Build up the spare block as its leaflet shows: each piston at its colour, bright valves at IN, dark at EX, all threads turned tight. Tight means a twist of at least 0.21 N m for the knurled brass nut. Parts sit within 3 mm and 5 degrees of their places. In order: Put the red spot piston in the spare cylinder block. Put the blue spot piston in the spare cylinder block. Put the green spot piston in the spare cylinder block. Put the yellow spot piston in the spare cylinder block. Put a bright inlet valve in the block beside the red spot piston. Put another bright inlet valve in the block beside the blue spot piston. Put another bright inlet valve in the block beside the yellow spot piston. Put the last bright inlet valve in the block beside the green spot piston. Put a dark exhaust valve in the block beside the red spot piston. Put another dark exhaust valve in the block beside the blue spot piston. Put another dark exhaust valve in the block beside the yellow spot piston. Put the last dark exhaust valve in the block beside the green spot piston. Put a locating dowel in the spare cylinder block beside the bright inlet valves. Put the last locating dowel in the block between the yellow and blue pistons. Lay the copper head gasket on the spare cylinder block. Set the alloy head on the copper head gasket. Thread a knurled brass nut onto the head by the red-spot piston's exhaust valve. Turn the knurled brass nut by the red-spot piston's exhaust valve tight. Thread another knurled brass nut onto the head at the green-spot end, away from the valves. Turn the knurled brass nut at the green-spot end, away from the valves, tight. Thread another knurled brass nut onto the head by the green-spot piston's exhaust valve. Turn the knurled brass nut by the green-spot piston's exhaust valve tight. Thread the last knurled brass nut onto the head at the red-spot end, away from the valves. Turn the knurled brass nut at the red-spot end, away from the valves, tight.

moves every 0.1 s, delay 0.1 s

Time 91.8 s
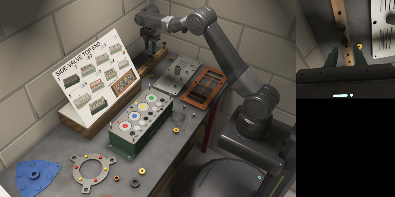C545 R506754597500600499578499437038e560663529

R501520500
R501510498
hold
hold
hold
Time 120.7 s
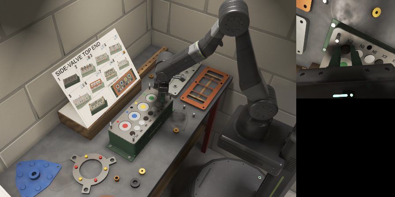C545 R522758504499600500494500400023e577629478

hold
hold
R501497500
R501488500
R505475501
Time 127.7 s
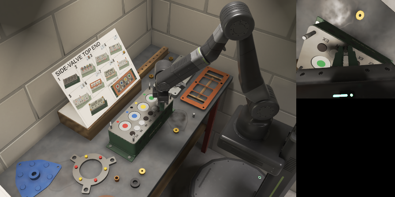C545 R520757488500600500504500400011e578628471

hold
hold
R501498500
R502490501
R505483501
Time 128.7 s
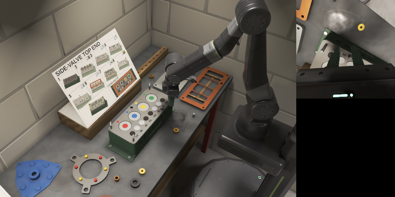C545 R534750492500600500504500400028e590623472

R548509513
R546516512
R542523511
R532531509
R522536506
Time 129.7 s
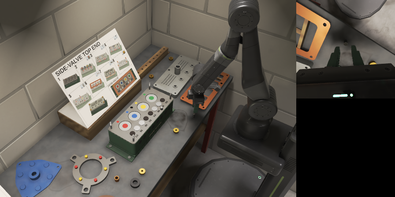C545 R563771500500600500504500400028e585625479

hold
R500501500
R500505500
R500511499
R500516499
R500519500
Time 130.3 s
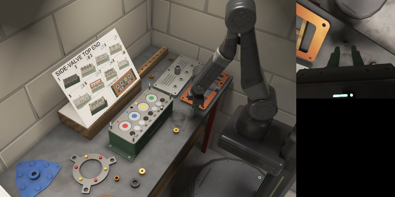C545 R563774500500600500504500400028e581627480

R500517500
R501512500
R501506500
hold
hold
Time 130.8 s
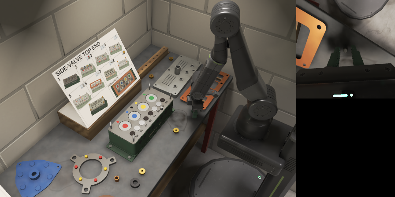C545 R563782500500600500504500400028e571633482

R501500500500500500472
hold
hold
R500499500
hold
hold
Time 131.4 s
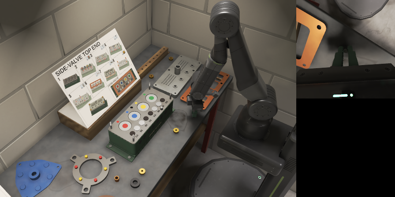C545 R563782500500600500504500400011e571633482

R501498500
R499490499
R494481496
R483474489
R472469483
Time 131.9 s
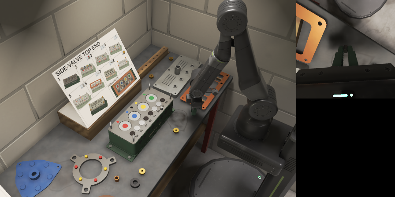C545 R560776499500600500504500400011e576629480

R466467479
R463468478
R462469479
R461470480
R459471483
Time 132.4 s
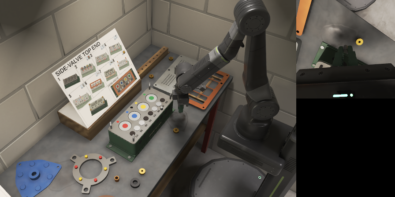C545 R541758487500600501504501400011e589623471

R457473487
R454477493
R452480497
R450484503
R449487509
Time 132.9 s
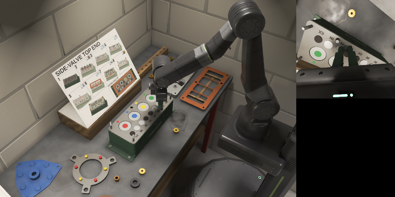C545 R515745482501600500504500400011e585625469

R450492513
R451498515
R456507515
R463515512
R478519508
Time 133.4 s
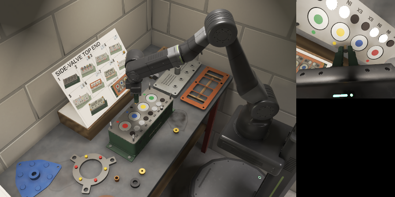C545 R488745489501600500504500400011e566635471

R491518504
R499510501
R501503500
hold
hold
R502502500
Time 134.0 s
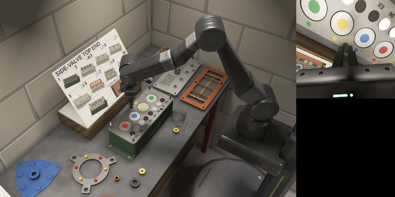C545 R484752491500600500504500400011e558641472

R502506500
R502508500
R502508500
R501507501
R501507500
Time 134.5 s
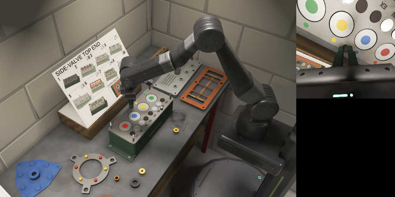C545 R484755491500600500504500400011e557642472

R501504500
hold
hold
R501499500500500501514
hold
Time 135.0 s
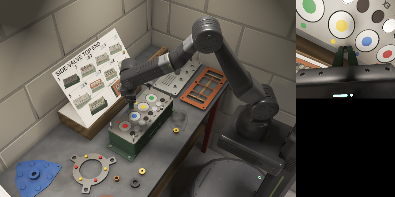C545 R484757491500600500504500400011e556643472

hold
hold
hold
hold
R502497501
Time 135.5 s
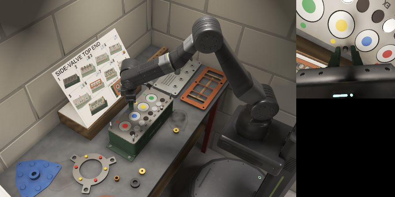C545 R484757491500600500504500400025e556643472

R502489501
R503480501
R511472506500502500500
R520470512500504500500
R532477519500506500500
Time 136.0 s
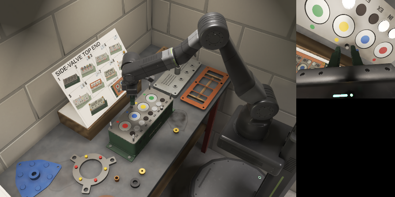C545 R487748493500600500502500400025e561639473

R540488525500507500500
R544497528500507500500
R546503528500508499500
R546508528500508499500
R545510527500508500500
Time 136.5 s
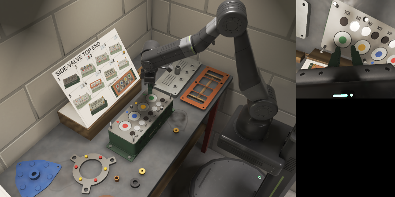C545 R509745507500600500488500401025e576630478

R544512527500508500500
R544512527500508500500
R544512527500507500500
R544513527501507500500
R544513527501508499500
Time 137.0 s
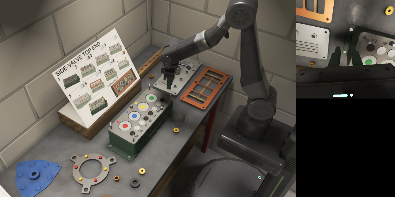C545 R533752522499600500474499403025e585626485

R544513527500508499500
R544513527500508500500
R544512527501508500500
R544512527501508499500
R544513527500508499500
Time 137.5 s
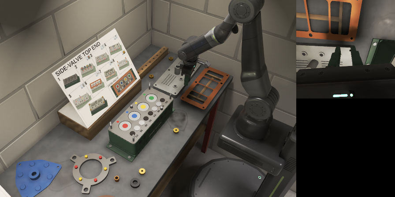C545 R557759537499600500459500409025e591625493

R544514527500508500500
R543515526501507500500
R540517525501507500500
R536520522500506499500
R525520515500503499500
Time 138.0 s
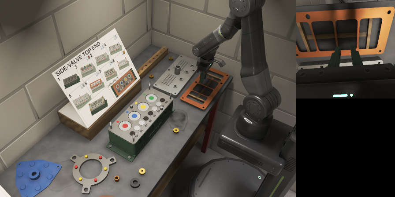C545 R580768552499600500447499415025e595628507

R513517508
R505509502501501500500
R501503500
hold
R500499499
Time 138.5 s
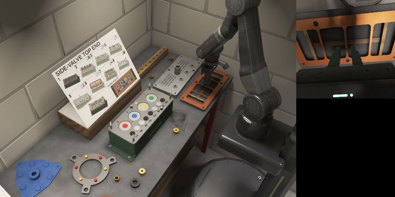C545 R585774555500600500445500417025e594632515

hold
hold
hold
R499499498
hold
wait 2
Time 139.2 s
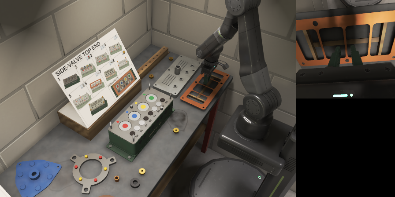C545 R585774555500600500445500417025e594632515

R501509499
R501518499
R500521500
R500519500
R500511499
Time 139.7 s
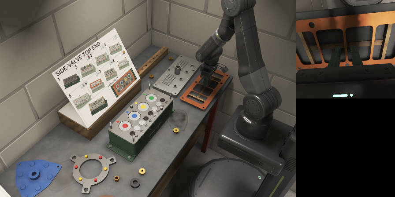C545 R585780555500600500445500417025e590636520

hold
hold
hold
R500499499500500500475
hold
hold
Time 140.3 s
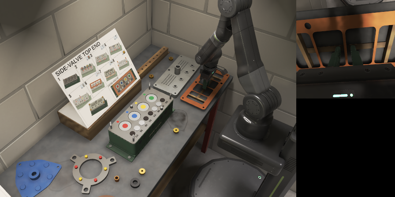C545 R585783555500600500445500417025e589638522

hold
hold
hold
R501498500
R501490500
R500479499
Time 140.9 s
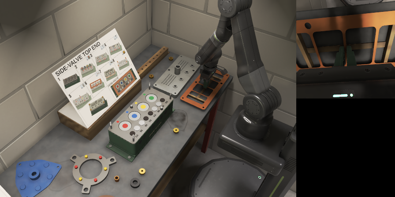C545 R585783555500600500445500417006e589638522

R499465498
R498454497
R495450494
R491450491
R485453486
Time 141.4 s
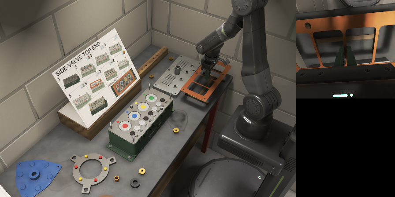C545 R584764554500600500445500417006e599627506

R479457482
R472464477
R467471473
R463480470
R462488468
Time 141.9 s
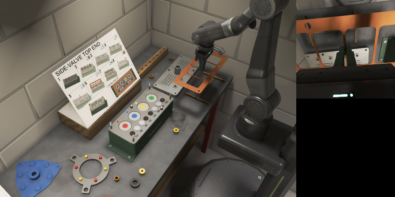C545 R571742543500600500445500417006e608620487

R460495467
R459499466
R459502466
R460504467
R460504467
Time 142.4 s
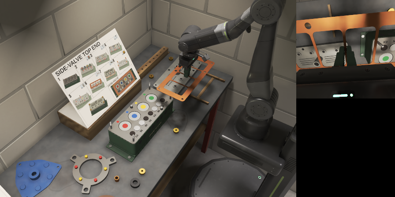C545 R549739525500600500445501417006e604620481

R460504467
R459503467
R459504467
R459504467
R460504467
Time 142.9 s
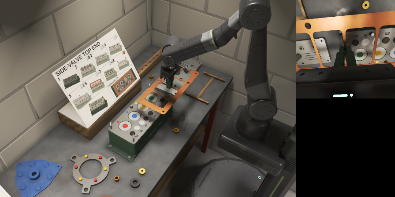C545 R527741507500600500445500417006e592623477

R460503467
R460503467
R462505469
R465506471
R475508479
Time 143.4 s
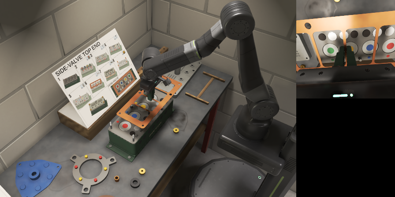C545 R505743489500600500445500417006e577629471

R486509487
R494505495
hold
hold
hold
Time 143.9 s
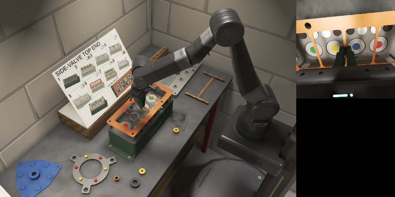C545 R497747482500600500445500417006e570632468

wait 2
R502499501
R503499502
hold
R502498500
hold
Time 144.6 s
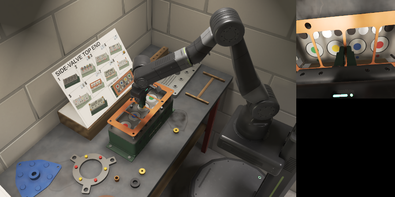C545 R497747483500600500445500417006e570632469

hold
R501501500
R500504500
R501507500
R501507501
R501507501
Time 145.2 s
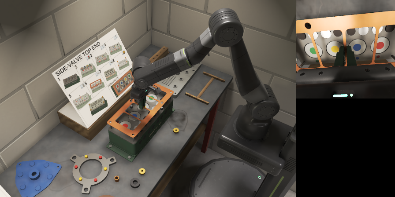C545 R497749482500600500445500417006e569633468

R500507501
R500508501
R501507501
R501504500
R502501500
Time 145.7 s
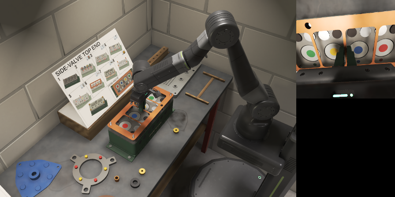C545 R497753483500600500445500417006e566635468

hold
R503500499
R502503499
R501507500
R501508501
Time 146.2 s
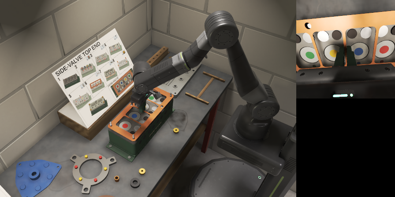C545 R497755482500600500445500417006e566635468

R501507501
hold
hold
R502498500
hold
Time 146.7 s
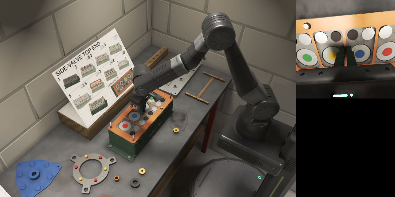C545 R497758482500600500445500417006e564637468

R501499500500500500540
R501499500500500500540
R502499500500500500540
R502499500500500500539
hold
hold
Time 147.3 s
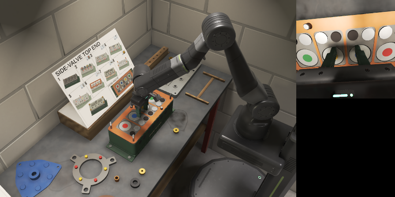C545 R497758482500600500445500417046e564637468

hold
hold
R501497501
R503491503
R506484506500498501500
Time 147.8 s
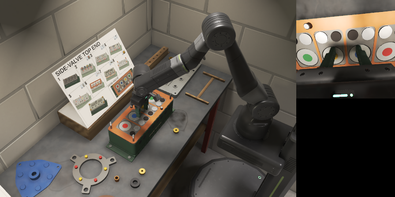C545 R497758483500600500445500417050e564637468

R513483516500493501500
R520486527500488500500
R524491534500485499500
R526495536500483500500
R526498536500482500500
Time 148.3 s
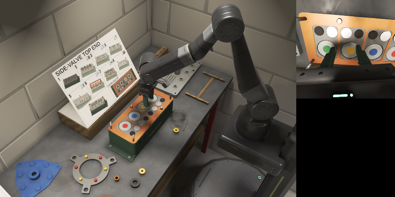C545 R506751495500600500462500407050e572632473

R526499536500482500500
R525500536501483500500
R525501537501483500500
R524501537500482500500
R524501537500482500500
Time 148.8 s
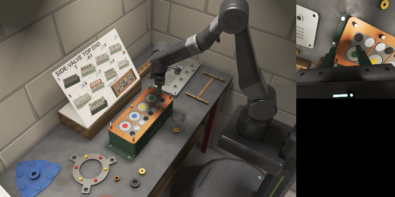C545 R519751516499600500495500400050e578629482

R522501538501482500500
R521501539501482500500
R520501539501482499500
R519502539501482499500
R518502539500482500500
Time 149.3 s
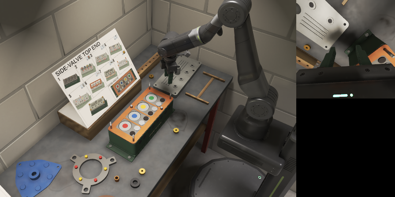C545 R530752537500600500529500404050e581629492

R517503540500482500500
R516503540501482500500
R516503540501482500500
R515502540501483500500
R515503541501483500500
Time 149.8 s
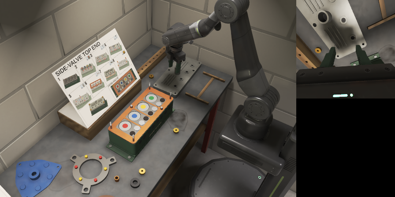C545 R539754560500600500560500420050e581633504

R515504540500483500500
R514505538500485500500
R510508528501491500500
R507510517501496500500
R504506507
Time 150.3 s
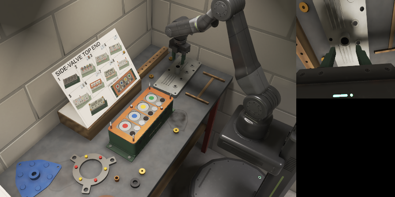C545 R546758579500600500578500437050e581638517

hold
hold
hold
R500499499
R499499498
hold
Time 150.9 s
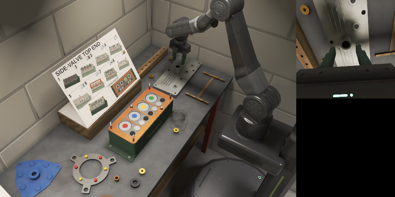C545 R546759580500600500578500437050e581639519

R499499498
hold
hold
hold
R501510499
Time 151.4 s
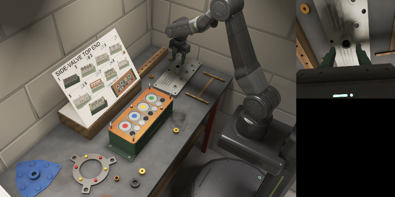C545 R546759580500600500578500437050e581639519

R502521499
R502531499
R501536499
R500532499
R500522499
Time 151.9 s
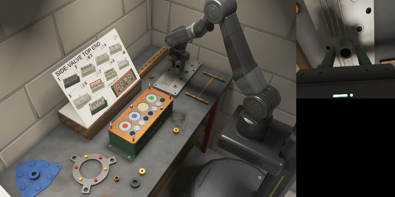C545 R546774580500600500578500437050e576645524

R501510499
R501503499
hold
hold
R500499499500500500460
R500499499500500500460
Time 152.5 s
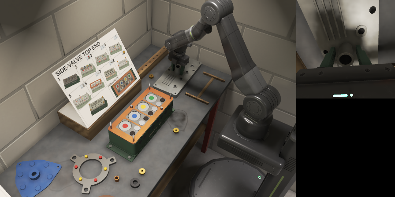C545 R546778580500600500578500437050e574649526

R500499499500500500460
R501499499500500500460
R501499499500500500490
R501499499500500500490
R500498499500500500490
R500492499
R500483499
